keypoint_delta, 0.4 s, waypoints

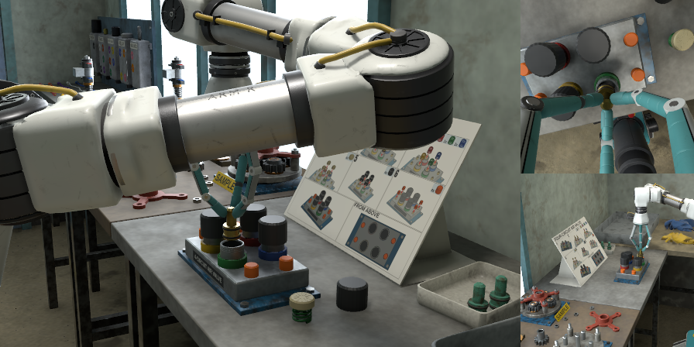R -44 305 955, 0 100 0, -31 0 -95, 10, tips 0 -12 198, 9 5 199, -10 6 199. Camera 433, 0 25 97, 100 0 0

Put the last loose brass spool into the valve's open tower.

R500511500498499490504499509t500513496i481489492m520488491
